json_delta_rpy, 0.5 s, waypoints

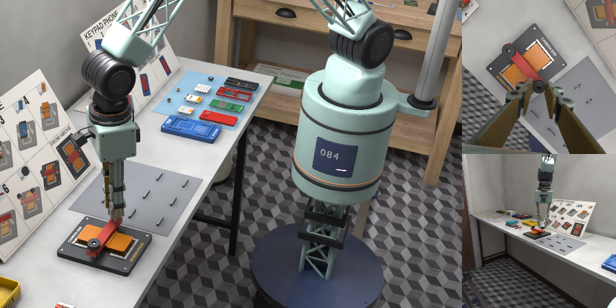R 732 -426 91, 0 0 -100, -74 -68 0, 29. Camera 1781 153 1051, -79 -23 -56, -32 94 7

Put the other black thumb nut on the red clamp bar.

{"arm": {"position": {"x": -0.3, "y": 0.8, "z": -13.5}, "grip": 0.12}}
